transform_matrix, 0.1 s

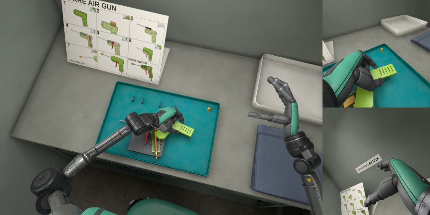R 558 -100 361, 26 96 -11, 90 -20 38, 96, tips 15 -12 123, 21 106 124, 4 106 125, -13 107 122, -28 104 102. L 484 115 73, -7 -56 -82, -99 13 0, 17, tips 16 -24 124, 15 -67 125, 6 -45 63, -10 -43 56, -22 -42 51. Camera 159 75 1087, 35 12 -93, 33 -94 0
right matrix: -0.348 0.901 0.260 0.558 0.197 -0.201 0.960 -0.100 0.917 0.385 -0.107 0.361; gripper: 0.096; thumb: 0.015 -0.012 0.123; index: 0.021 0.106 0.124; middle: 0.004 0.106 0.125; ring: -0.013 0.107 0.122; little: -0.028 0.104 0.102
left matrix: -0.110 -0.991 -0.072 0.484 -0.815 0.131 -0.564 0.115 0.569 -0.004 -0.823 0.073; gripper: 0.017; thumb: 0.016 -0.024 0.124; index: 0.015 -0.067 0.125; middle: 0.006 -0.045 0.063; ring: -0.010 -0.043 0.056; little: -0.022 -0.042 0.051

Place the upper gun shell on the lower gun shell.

right matrix: -0.348 0.901 0.259 0.558 0.196 -0.201 0.960 -0.100 0.917 0.385 -0.107 0.361
left matrix: -0.245 -0.953 -0.176 0.474 -0.782 0.302 -0.545 0.127 0.573 0.004 -0.820 0.073; gripper: 0.002; thumb: 0.018 -0.049 0.116; index: 0.019 -0.042 0.116; middle: 0.006 -0.044 0.063; ring: -0.011 -0.043 0.056; little: -0.022 -0.042 0.050
